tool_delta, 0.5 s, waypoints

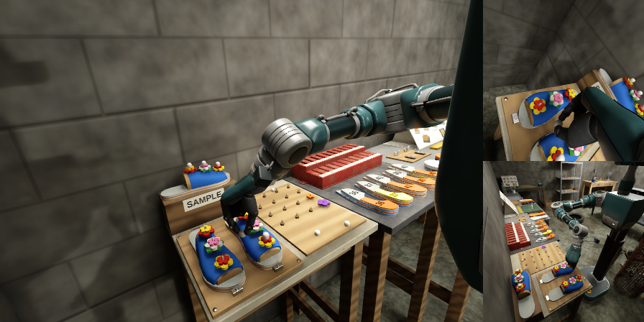R -30 302 423, 0 100 0, -93 0 36, 2, tips 15 35 124, 16 59 125, 7 45 63, -10 43 56, -22 42 51. Base. Camera 419, -3 32 95, 99 10 0

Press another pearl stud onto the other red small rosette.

R548532515500500498498t501511496i502490496m500499500r500499500l501499501 B500500500
